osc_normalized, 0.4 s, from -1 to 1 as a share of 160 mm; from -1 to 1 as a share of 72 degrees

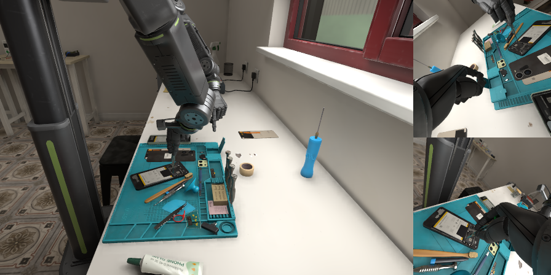R 256 -296 848, -12 6 -99, -13 99 8, 0, tips 12 33 104, 20 43 105, 4 48 105, -9 36 47, -18 35 43. L 421 -119 842, -6 0 -100, -13 99 1, 0, tips 28 -65 79, 24 -89 104, 5 -33 54, -8 -32 49, -18 -31 46. Base. Camera 189 -866 1180, 25 86 -45, 96 -26 2

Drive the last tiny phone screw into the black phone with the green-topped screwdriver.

[0.007, 0.009, -0.001, -0.002, -0.001, 0.499, 1.00, 0.000, 0.000, 0.000, 0.000, 0.000, 0.000, 0.000, 0.000, 0.000, 0.000, 0.000, 0.000, 0.000, 0.000, 0.000, 0.000, 0.000, 0.000, 0.000, 0.000, 0.000, 1.00, 0.000, 0.000, 0.000, 0.000, 0.000, 0.000, 0.000, 0.000, 0.000, 0.000, 0.000, 0.000, 0.000, 0.000, 0.000, 0.000, 0.000, 0.000]
